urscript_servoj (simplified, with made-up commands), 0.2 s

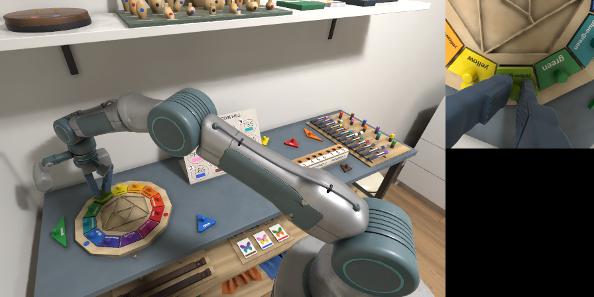R joints -15 62 51 1 66 23, 746 203 863, 0 2 -100, 15 99 2, 11. Torso joints 145. Base. Camera 68 364 1467, 53 -61 -59, -75 -66 1
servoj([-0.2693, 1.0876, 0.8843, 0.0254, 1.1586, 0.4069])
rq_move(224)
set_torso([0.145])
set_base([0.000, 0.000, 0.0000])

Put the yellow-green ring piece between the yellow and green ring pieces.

servoj([-0.2708, 1.0932, 0.8803, 0.0247, 1.1587, 0.3999])
rq_move(230)
set_base([0.000, 0.000, 0.0001])
